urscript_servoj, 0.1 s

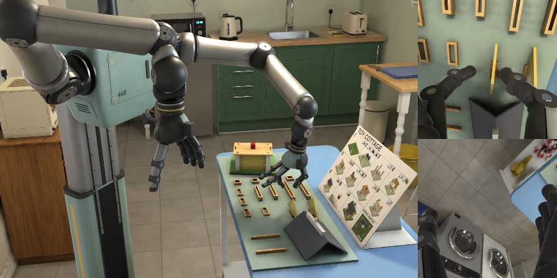R joints 139 40 -130 111 -73 31 63, 497 -253 1242, 0 0 -100, 0 100 0, 126, tips 0 -75 145, 23 74 147, 0 74 147, -23 74 147. L joints 81 48 -109 79 -73 2 -17, 499 381 918, -18 4 -98, 75 66 -11, 29, tips 0 24 145, 23 -102 129, 0 -22 147, -23 -101 131. Torso joints 886. Base. Camera 1115 -977 1722, -54 75 -39, 82 57 -3
servoj([2.4173, 0.7021, -2.2633, 1.9379, -1.2711, 0.5389, 1.0964]) # right
rq_move(0) # right
set_thumb([0.000, -0.075, 0.145]) # right
set_index([0.023, 0.074, 0.147]) # right
set_middle([0.000, 0.074, 0.147]) # right
set_ring([-0.023, 0.074, 0.147]) # right
servoj([1.4118, 0.8395, -1.9009, 1.3832, -1.2793, 0.0353, -0.3013]) # left
rq_move(196) # left
set_thumb([0.000, 0.024, 0.145]) # left
set_index([0.023, -0.102, 0.129]) # left
set_middle([0.000, -0.022, 0.147]) # left
set_ring([-0.023, -0.101, 0.131]) # left
set_torso([0.886])
set_base([0.000, 0.000, 0.0000])

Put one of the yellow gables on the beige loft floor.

servoj([2.4194, 0.7026, -2.2617, 1.9404, -1.2723, 0.5408, 1.0985]) # right
servoj([1.3994, 0.7253, -1.9176, 1.2481, -1.2702, 0.0783, -0.2972]) # left
rq_move(197) # left
set_index([0.023, -0.102, 0.130]) # left
set_ring([-0.023, -0.103, 0.128]) # left
set_base([0.000, 0.000, -0.0002])
